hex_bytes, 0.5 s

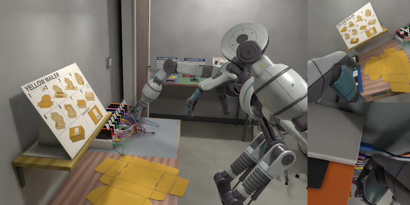R -179 721 1691, -40 -51 -76, 15 78 -60, 0, tips 24 50 134, 28 65 136, 9 56 78. L 215 345 845, 0 100 0, 100 0 10, 119, tips 21 14 152, 30 -130 154, 6 -130 154. Base. Camera 825, 1 35 94, 100 -2 0

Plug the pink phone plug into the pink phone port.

811802807800800800FFC800800800800800800800800800800800800800800800000800800800800800800800800800800800800
